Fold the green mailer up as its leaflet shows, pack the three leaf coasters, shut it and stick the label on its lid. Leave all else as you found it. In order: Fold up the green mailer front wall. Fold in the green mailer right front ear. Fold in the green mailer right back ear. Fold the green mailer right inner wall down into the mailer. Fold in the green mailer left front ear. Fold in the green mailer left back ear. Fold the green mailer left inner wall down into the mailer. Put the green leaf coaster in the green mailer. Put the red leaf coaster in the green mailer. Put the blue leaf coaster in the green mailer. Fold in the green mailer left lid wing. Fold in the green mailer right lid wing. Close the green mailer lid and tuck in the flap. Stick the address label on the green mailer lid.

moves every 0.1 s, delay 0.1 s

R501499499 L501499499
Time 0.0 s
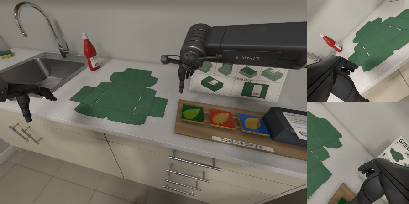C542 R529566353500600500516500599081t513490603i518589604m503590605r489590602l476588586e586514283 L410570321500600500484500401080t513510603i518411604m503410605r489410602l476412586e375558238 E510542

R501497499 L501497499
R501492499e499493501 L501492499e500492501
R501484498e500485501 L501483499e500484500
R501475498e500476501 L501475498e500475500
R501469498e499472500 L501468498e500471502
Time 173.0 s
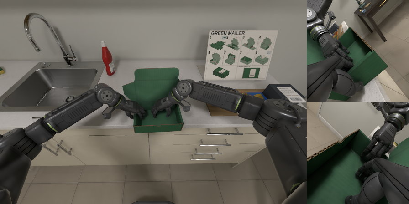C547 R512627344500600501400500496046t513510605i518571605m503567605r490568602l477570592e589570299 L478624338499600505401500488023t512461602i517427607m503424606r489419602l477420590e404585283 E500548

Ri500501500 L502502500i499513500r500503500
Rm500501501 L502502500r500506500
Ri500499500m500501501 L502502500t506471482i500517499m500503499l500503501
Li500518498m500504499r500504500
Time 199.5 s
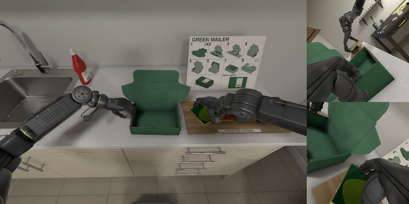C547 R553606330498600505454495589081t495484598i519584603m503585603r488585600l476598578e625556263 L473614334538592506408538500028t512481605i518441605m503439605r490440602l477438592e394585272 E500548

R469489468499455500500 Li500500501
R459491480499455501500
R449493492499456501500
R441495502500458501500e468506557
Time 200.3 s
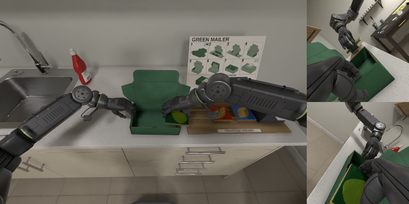C547 R521602324495600500401495516081t495484598i519584603m503585603r488585600l476598578e613556282 L473614334538592506408538500028t512481605i517441605m503440605r490440602l477438592e394585272 E500548

R446526521501491500500e450517537
R464546513501495501500e464525521
R481559506e479530507
R494557501e488528500
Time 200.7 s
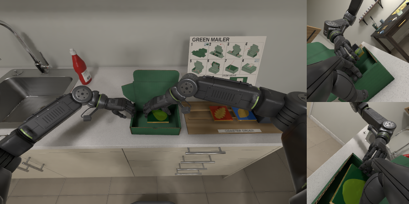C547 R504614330495600499400495504081t495484598i519584603m503585603r488585600l476598578e594564297 L473614333538592506408539500029t512481605i518440605m503439605r490440602l477438592e395585271 E500548

R500544500 Lm500506499
R501528499 Li500499500
R501517499
Lm500506499
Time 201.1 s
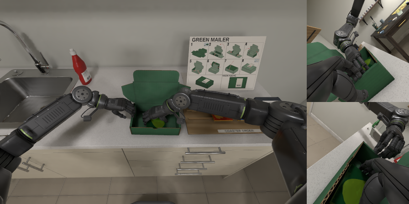C547 R503626330494600500400494504081t495484598i519584603m503585603r488585600l476598578e592569296 L473614333538592506408538500028t512481605i518440605m503439605r490440602l477438592e394585271 E500548

hold
R500501500 Lm500507499
Li500499501
hold
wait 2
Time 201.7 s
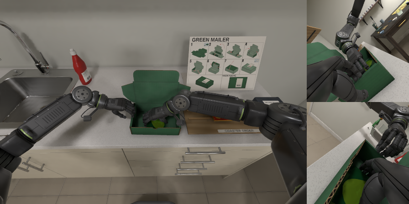C547 R503628331494600500400494505081t495484598i519584603m503585603r488585600l476598578e592571296 L473614333538592506408538500028t512481605i518441605m503440605r490440602l477438592e394585272 E500548

Li500499500m500507498
hold
R500501500
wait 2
R500500500t500508503i500495501m500497500r500495501 Lm500507498
R500498500t500503501i500498500m500499500r500498500l500501500 Li500499500
R500492500t500499500i500501500m500501500r500501500
R500482499t500499499i500501500m500501500r500501500l500501499
R499461498t499498498i500502500m500502500r500502500l500502498
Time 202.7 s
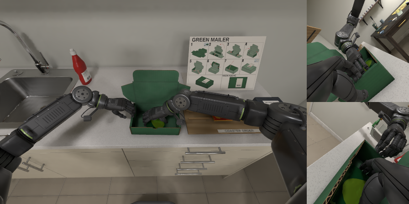C547 R504626331494600500400494505081t496483598i519586603m503587603r488587600l476598578e593570296 L473614333538592506408539500028t512481605i518441605m503440605r490440602l477438592e394585272 E500548

R501443496t499496497i500502500m500502500r500502500l500502498
R513438492500502500500t506495499i500507500m500508499r500508499l499505494e517468497
R529444486499504500500t510493498i499514495m500512496r501512496l498506493
R548463480499507500500t510492496i499513493m500513494r501512494
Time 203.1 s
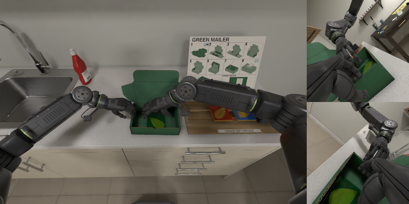C547 R506609329494600501400494506081t499479596i519591603m503592603r488592600l475602574e596563296 L473614333539592506408539500028t512481605i517441605m503440605r490440602l477438592e395585271 E500548

R561480475499511500500t511495498i499508495m500508496
R567493476499518500500t508499500r500504498 Li500498501
R568499479499526499500t505503503r500501500
R564502486499533499500t502504502
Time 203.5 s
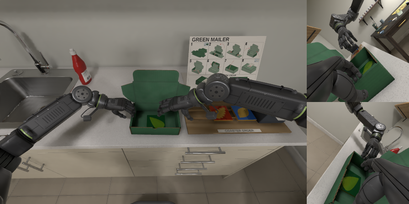C547 R525602322494600502402494521081t511473595i518602597m503602598r489602595l474605569e612557283 L473614333538592506408538500028t512481605i517440605m503440605r490440602l477438592e394585272 E500548

R559504492499538499500t499504501l500499501
R554504499499541500500t501502501l501498502
R550503506500542500500l501498503 Lm501507499
R546502513500542500500l501498503 Li500499500
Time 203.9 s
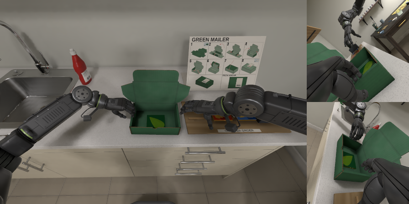C547 R546603320495600503421494561081t512477596i518602597m503602598r489602595l475604571e625554263 L473614334538592506408538500028t512481605i517440606m503441605r490440602l477438592e394585272 E500548

R543502519500541499500l501497503
R543503524500541499500l501496504
R545504530500540499500l501497504
R548507540500535499500e499500506 Lm500505500
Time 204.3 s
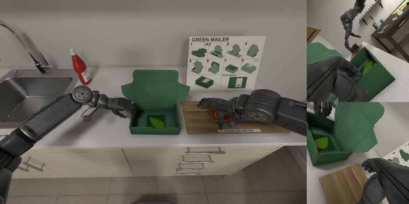C547 R563604328497600505464495593081t513477597i518602597m503602598r489602595l476600576e628554254 L473614334538592507408538500028t512481605i517439606m504441605r490440602l477438592e394585272 E500548

R550511548500529499500e496501514 Li501501500
R549520549501522499500 L499504499499500501500
R545527542501516499500 Li500502499
R531522527501510499500 Li500502499
